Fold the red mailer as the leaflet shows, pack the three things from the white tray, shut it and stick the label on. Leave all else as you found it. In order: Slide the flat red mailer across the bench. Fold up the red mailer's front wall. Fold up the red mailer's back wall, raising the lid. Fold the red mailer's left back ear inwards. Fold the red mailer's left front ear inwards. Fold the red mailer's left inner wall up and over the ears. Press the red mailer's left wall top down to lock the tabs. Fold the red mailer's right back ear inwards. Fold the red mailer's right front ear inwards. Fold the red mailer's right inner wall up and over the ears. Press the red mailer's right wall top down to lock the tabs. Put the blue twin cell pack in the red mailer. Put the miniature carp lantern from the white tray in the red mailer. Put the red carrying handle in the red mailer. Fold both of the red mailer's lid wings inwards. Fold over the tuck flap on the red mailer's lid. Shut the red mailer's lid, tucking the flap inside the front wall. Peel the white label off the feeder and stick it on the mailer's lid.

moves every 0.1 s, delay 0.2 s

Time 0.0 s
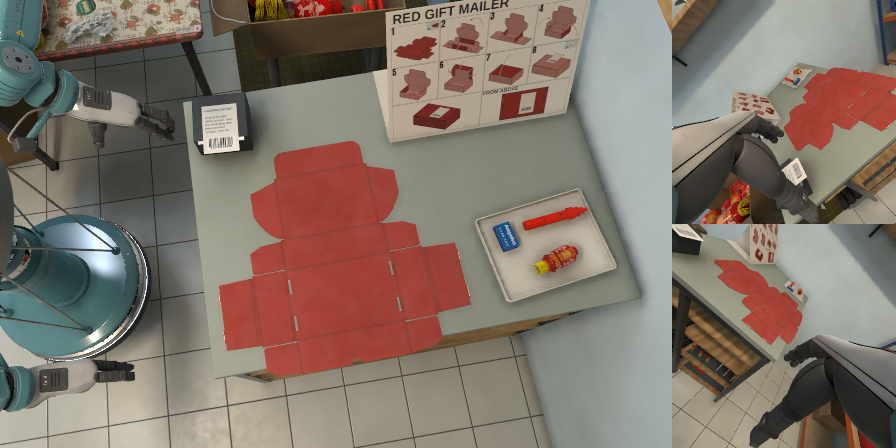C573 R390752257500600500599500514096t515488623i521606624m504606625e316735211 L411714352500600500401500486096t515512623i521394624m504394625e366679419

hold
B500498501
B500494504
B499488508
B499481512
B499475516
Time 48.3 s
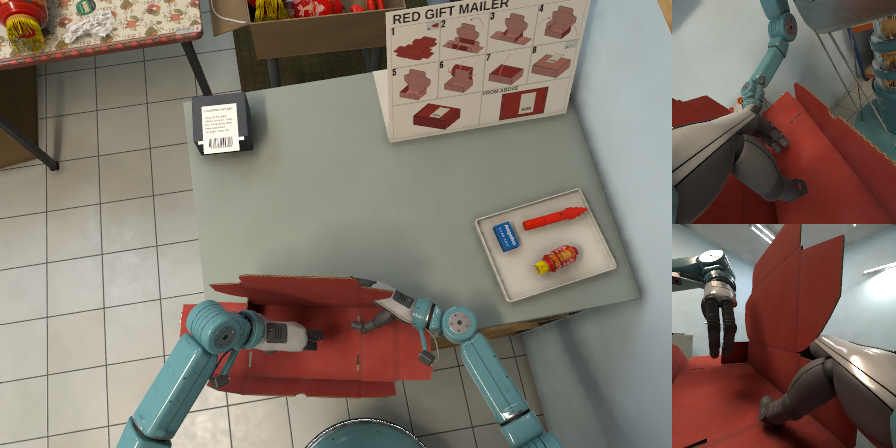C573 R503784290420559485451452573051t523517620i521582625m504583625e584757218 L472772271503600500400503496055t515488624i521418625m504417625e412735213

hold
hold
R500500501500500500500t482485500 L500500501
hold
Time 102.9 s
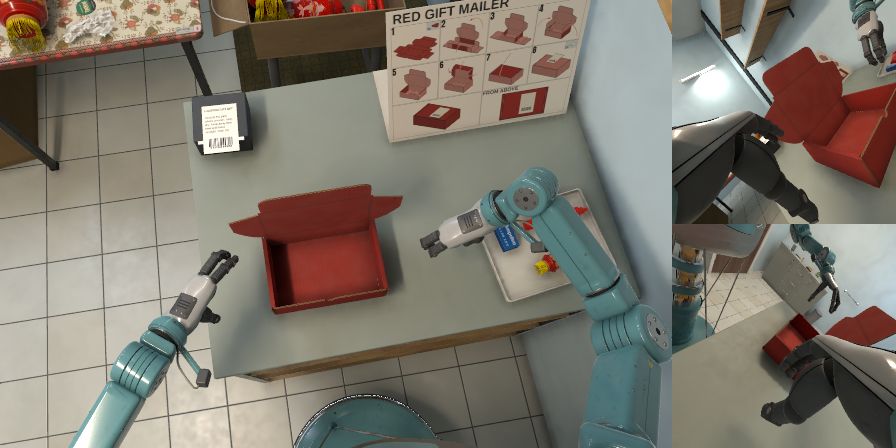C573 R555762318500600500403500476053t515513625i521581626m504581626e614724268 L443756296526591533473540412096t515512623i522394624m504394626e392723194

R547507517500497499500
R545508516500497499500
R537513512
R526514509500499499500
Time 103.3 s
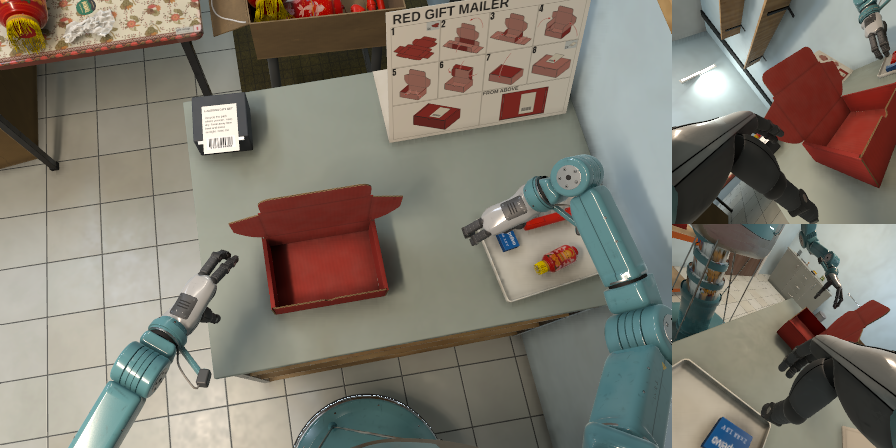C573 R575765325499600500404499472053t515513625i521580626m504580626e617720269 L443756296526591533473540412096t515512623i522394624m504394626e392723194

R513509505
hold
hold
hold
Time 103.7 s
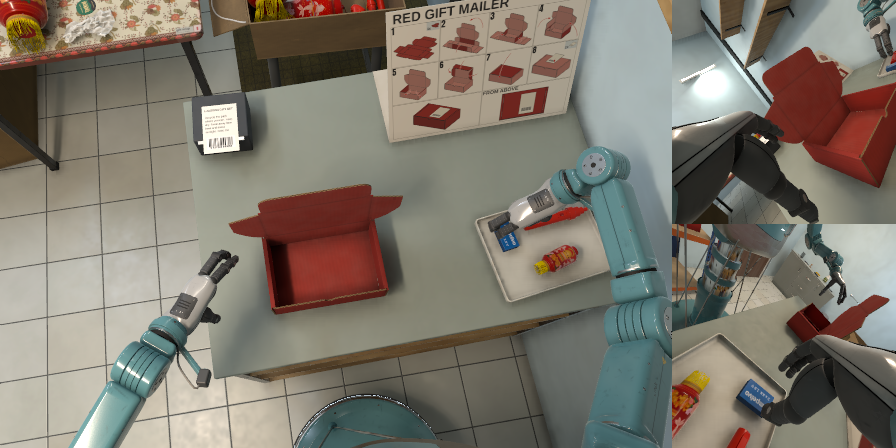C573 R587769329499600500405499470053t515513625i521580626m504580626e615718271 L443756296526591533473540412096t515512623i522394624m504394625e392723194

hold
hold
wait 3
R500513500
R500526500
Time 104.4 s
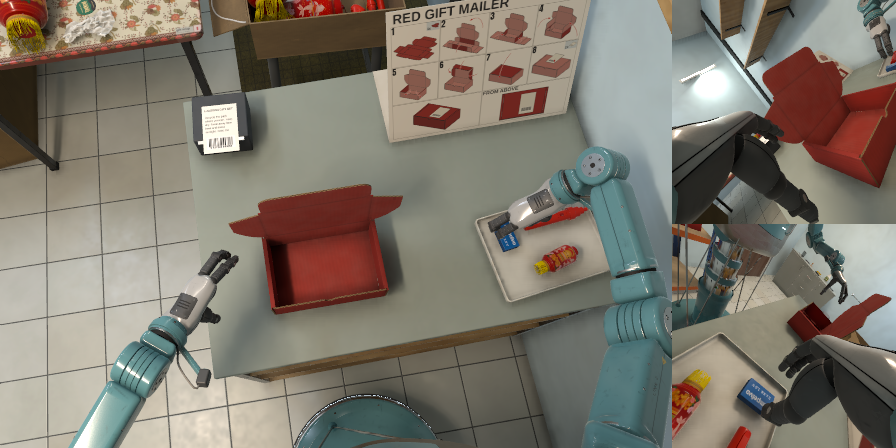C573 R587769329500600500405500470053t515513625i521580626m504580626e615718271 L443756296526591533473540412096t515512623i522394624m504394625e392723194

R500530500
R500526500
R500520500
R500513500
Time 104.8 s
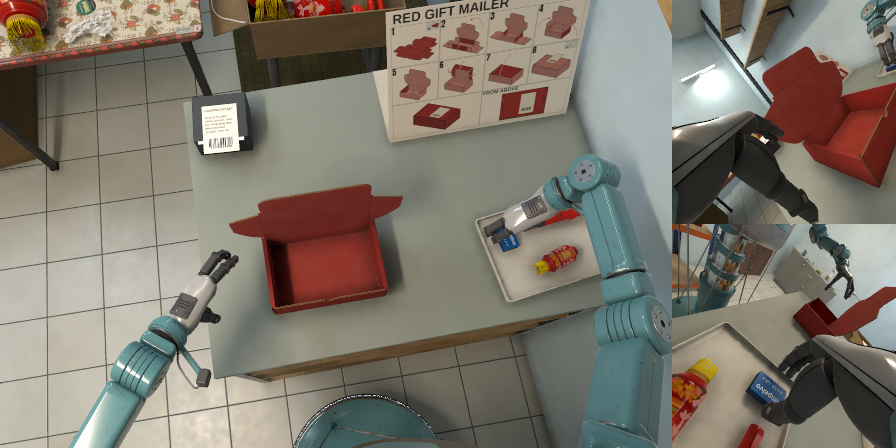C573 R588780329500600500405500470053t515513625i521580626m504580626e612720272 L443756296526591533473540412096t515512623i522394624m504394625e392723194

R500507500
hold
hold
hold
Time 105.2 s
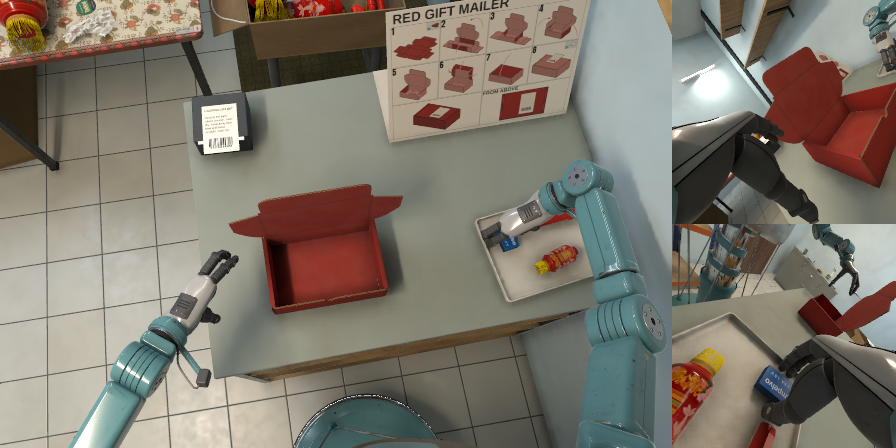C573 R588785329500600500405500470053t515513625i521580626m504580626e610722272 L443756296526591533473540412096t515512623i522394624m504394626e392723194

hold
Rt500504500i500495500m500495500
Rt500510500i500489500m500490500
Rt500511500i500487500m500488500
Rt500511500i500486500m500487500
Rt500511500i500493500m500489500
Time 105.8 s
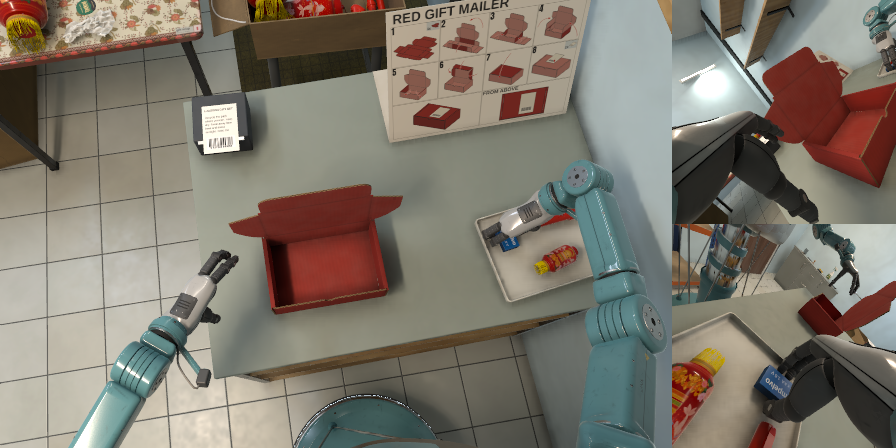C573 R588785329500600500405500470039t515519625i521573626m504573626e610722272 L443756296526591533473540412096t515512623i522394624m504394625e392723194

Rt500502499i500497499m500500499
Rt501509497i499495497m500500498
Rt501515495i499491496m501497497
R500500501t502517496i499490497m501495498
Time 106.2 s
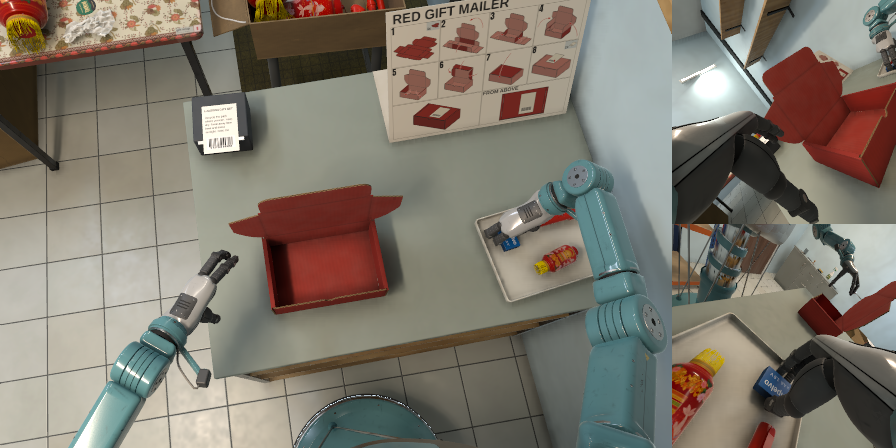C573 R588784329500600500405500470031t515522625i522567626m504568626e610722272 L443756296526591533473540412096t515512623i522394624m504394625e392723194

Ri500489497
hold
hold
hold
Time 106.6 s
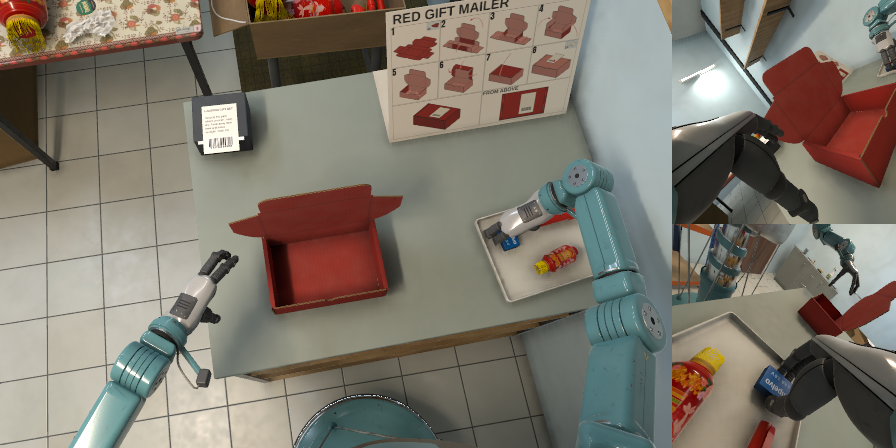C573 R588784330500600500405500470029t515523624i521567625m505568625e610722273 L443756296526591533473540412096t515512623i522394624m504394625e392723194

R501500500
hold
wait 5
R500497500
R500485500
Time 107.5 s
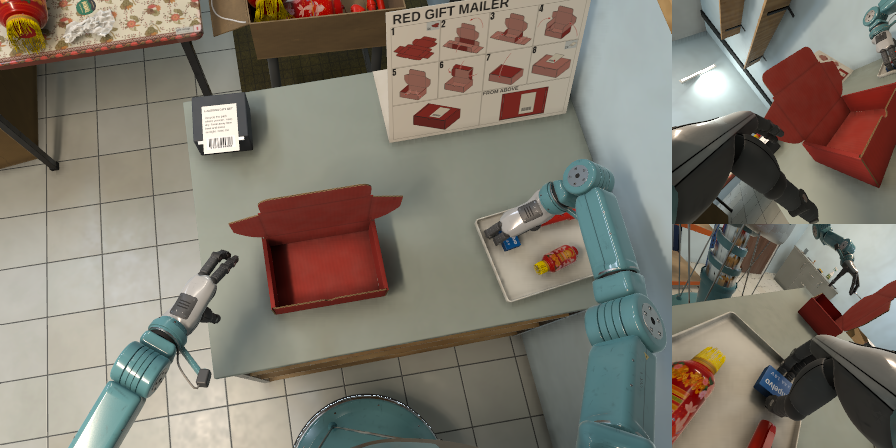C573 R588785330500600500405500470029t515523624i522567625m505568625e610722273 L443756296526591533473540412096t515512623i522394624m504394625e392723194

R499473499
R494470497500502500500
R486473495500505500500e516496491
R471479491500511500500
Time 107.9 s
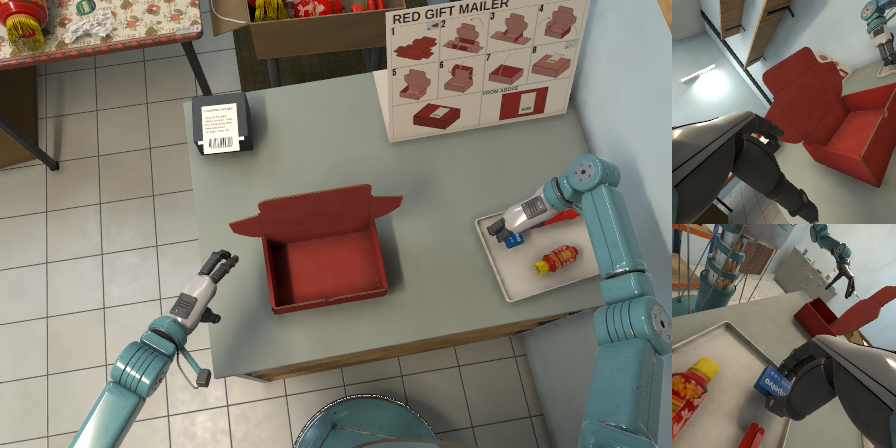C573 R587777329500600500404500470029t515523624i522567625m505568625e612721272 L443756296526591533473540412096t515512623i522394624m504394626e392723194

R458484486500516501500
R452487483500518501500
R451487482500518501500
R450487483500518501500
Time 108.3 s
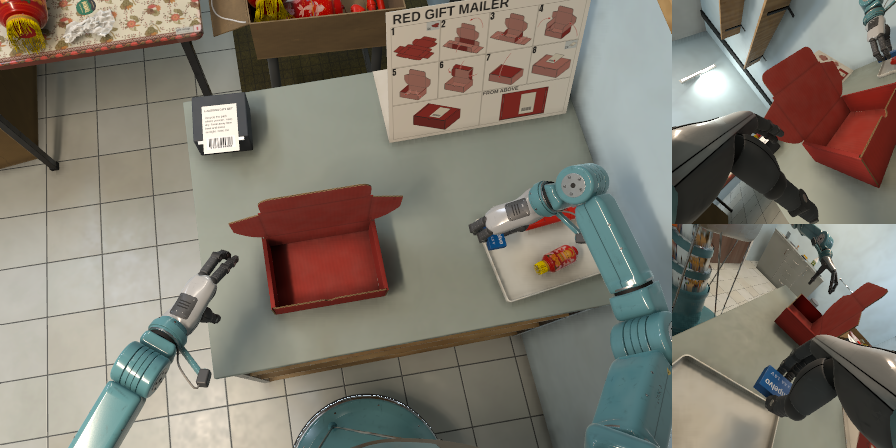C573 R573768325501600500401501488029t515523624i522567625m505568625e619722266 L443756296526591533473540412096t515512623i522394624m504394625e392723194

R450487484500519501500
R450489484500519501500
R450491485500519501500
R449494487500519501500
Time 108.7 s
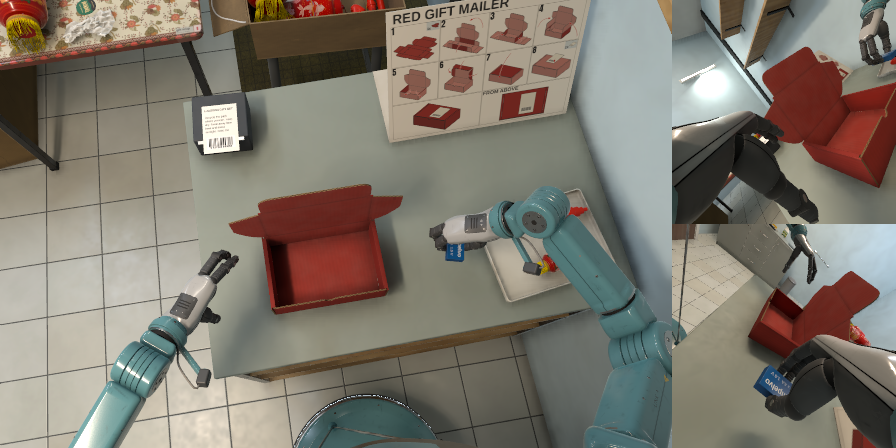C573 R552763318501600501401501516029t515523624i522567625m505568625e620725262 L443756296526591533473540412096t515512623i522394624m504394625e392723194

R448496489499518501500
R448499491500518501500
R448501493500519501500
R447501493500519501500
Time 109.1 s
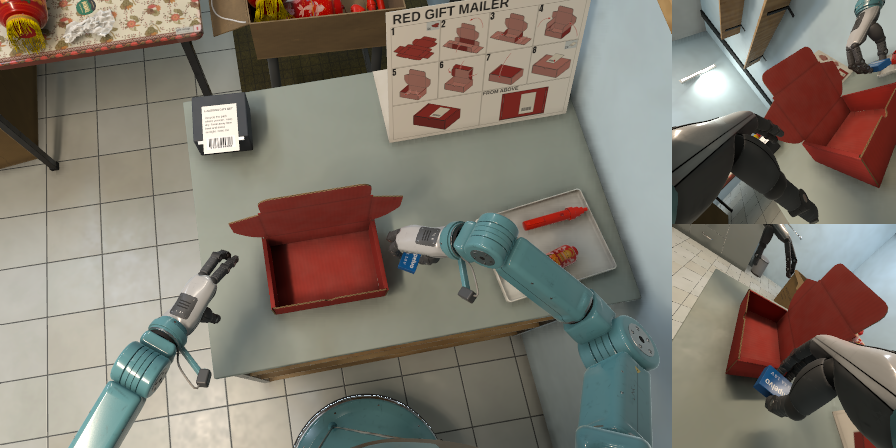C573 R529760312501600500409501543029t515523624i522567625m505568625e610731264 L443756296526591533473540412096t515512623i522394624m504394625e392723194

R447502493500519500500
R447503493500519500500
R447502493501518500500
R447502493501518500500
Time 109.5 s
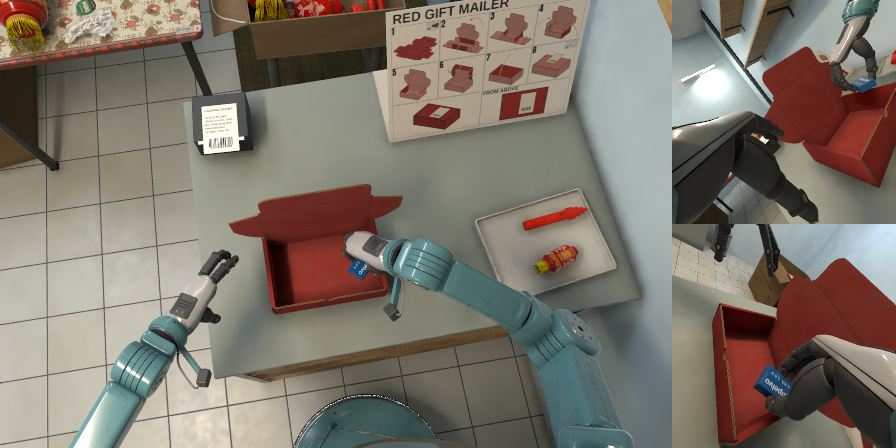C573 R506761309500600499425501566029t515523624i522567625m505568625e590738268 L443756296526591533473540412096t515512623i522394624m504394625e392723194

R449504493500518500500
R458512494500514500500
R468520495501510500500e472498495
R481529497e489498499
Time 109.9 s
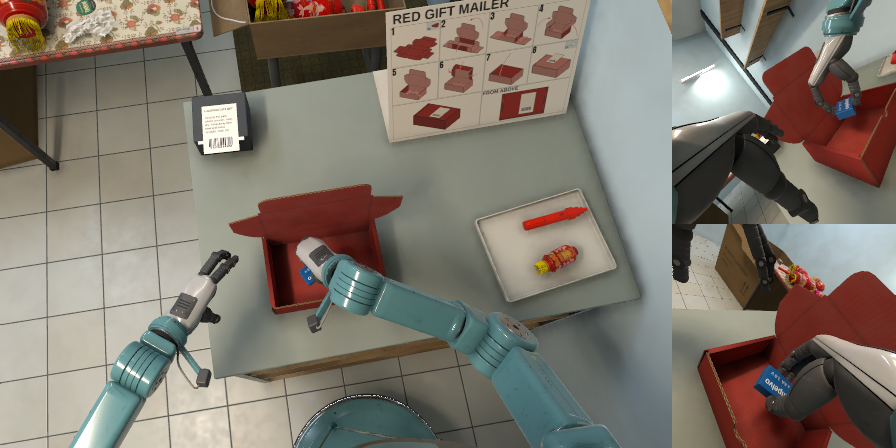C573 R484763307500600499445501584029t515523624i522567625m505568625e565740267 L443756296526591533473540412096t515512623i522394624m504394625e392723194

R491535500e499503497
R497537500e502507493
R499533499
R501523500
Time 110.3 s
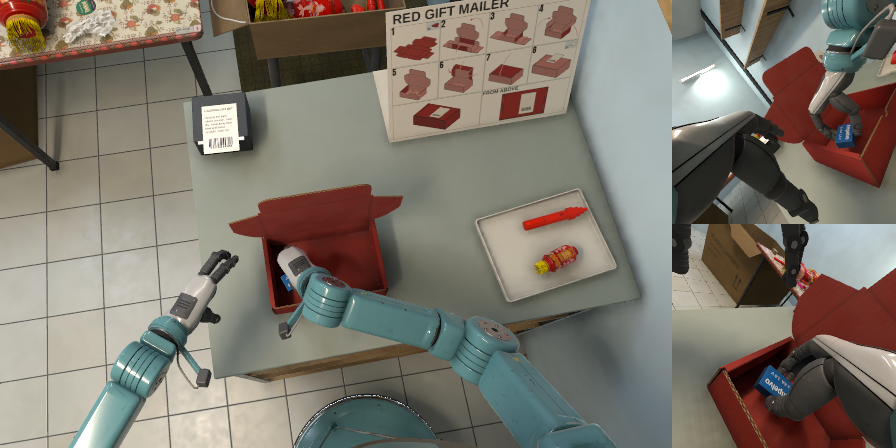C573 R476776306501600500451500587029t515523624i522567625m505568625e558739265 L443756296526591533473540412096t515512623i522394624m504394626e392723194

R501514500
R501506500
hold
R500500500
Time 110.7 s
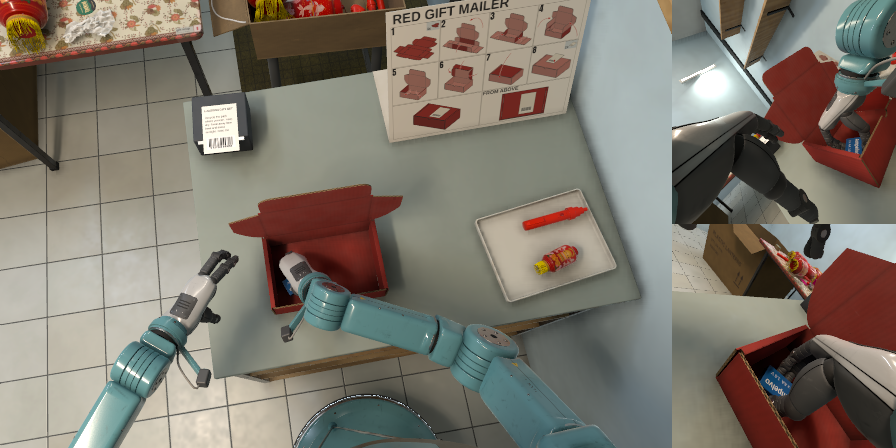C573 R476785306500600500451500587029t515523624i522567625m505568625e558742263 L443756296526591533473540412096t515512623i522394624m504394625e392723194

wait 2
Rt502514497i499490498m499495499
Rt501506499i500496499m500498499
Rt500499500i500501500m501500500
R500499500m501501500
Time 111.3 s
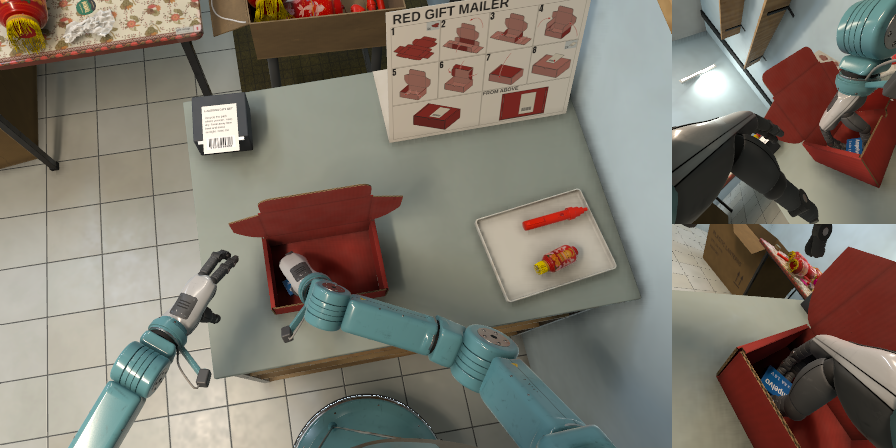C573 R476785306500600500451500587029t515523624i522567625m504568625e558742262 L443756296526591533473540412096t515512623i522394624m504394625e392723194

Rt500499500i500502500m500502500
Rt500498500i500502500m500503500
Rt500496500i500504500m500504500
Rt500494500i500507500m500506500
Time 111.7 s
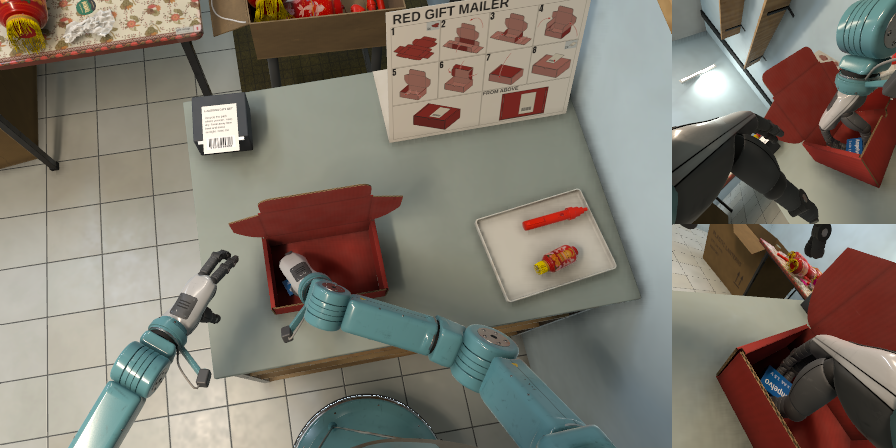C573 R476785306500600500451500587033t515521624i522569625m505569625e558742262 L443756296526591533473540412096t515512623i522394624m504394625e392723194

Rt500497500m499505500
Ri499504500
hold
hold
